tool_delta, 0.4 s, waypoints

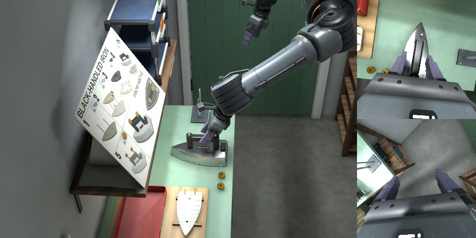R 247 1157 1823, -27 96 3, 55 13 83, 94. L 23 1268 1339, -50 87 6, 11 0 99, 50. Base. Camera 2178, -4 66 75, 100 6 0

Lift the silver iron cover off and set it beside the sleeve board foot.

R500500500 L501500520500500500500
